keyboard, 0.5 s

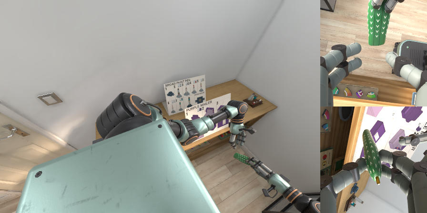R 490 640 156, -32 41 85, -48 -85 22, 13, tips 0 -16 145, 12 14 146, -12 13 146. L 449 621 247, 20 83 -52, -86 -10 -49, 33, tips 0 25 145, 12 -25 146, -12 -24 146. Base. Head 66 49. Camera 823, 0 75 66, 100 0 0

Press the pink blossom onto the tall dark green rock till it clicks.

R> d26 r12 s15 k7 e8 x13 L> a22 r58 w100 i7 q7 l3 thumb 0 2 1 index 0 -1 1 middle 0 -2 1
